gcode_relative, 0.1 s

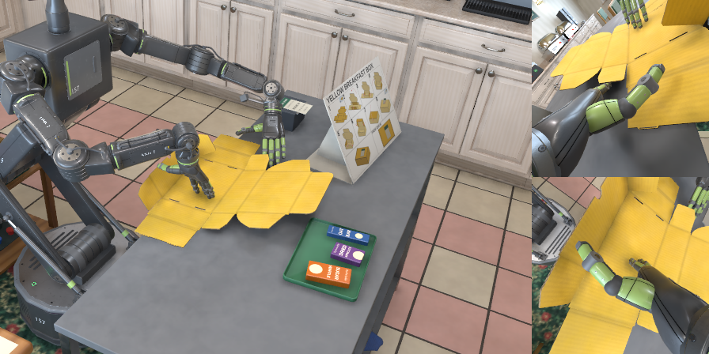R 532 -139 860, -4 -49 -87, 10 87 -49, 94, tips 116 43 47, 27 144 97, 5 159 93, -18 145 97, -38 123 85. L 606 298 803, 3 -7 -100, -46 89 -8, 90, tips 116 -43 47, 26 -144 97, 5 -151 104, -18 -145 97, -38 -123 85. Base. Camera 1254 -1318 1946, -30 76 -58, 90 42 8

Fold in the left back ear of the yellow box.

T1 G91 G1 X0.0 Y0.0 Z0.0 A0.0 B0.0 C0.0 S78.7
T1 M100 (middle) -0.2 0.9 -0.9
T2 G91 G1 X-11.2 Y-4.3 Z10.7 A0.7 B0.9 C1.6 S90.1
T2 M100 (index) 0.9 -0.1 0.0
T2 M100 (middle) -1.1 -1.1 -2.1
